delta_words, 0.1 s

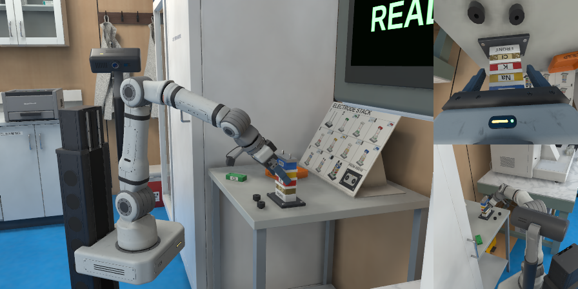R 191 344 1117, 62 77 15, -25 0 97, 92. Base. Camera 430, 0 21 98, 100 2 0

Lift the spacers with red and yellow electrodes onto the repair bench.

R right 14 down 12 away 4 B500500500
